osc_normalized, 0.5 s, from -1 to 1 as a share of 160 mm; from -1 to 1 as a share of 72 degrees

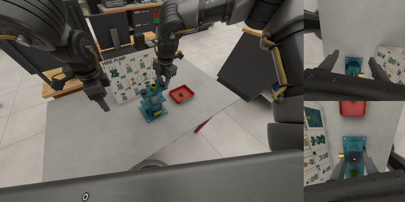R 524 -111 229, 0 0 -100, -80 -60 0, 44. L 395 152 282, 0 0 -100, 96 27 0, 80. Base. Head -6 53. Camera 124 -8 606, 60 -7 -79, -11 -99 0

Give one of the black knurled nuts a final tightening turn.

[0.035, -0.102, 0.231, -0.001, 0.000, -0.021, -0.45, 0.000, 0.000, 0.000, 0.000, 0.000, 0.000, -0.45, 0.000, 0.000, 0.000, 0.000, 0.000]
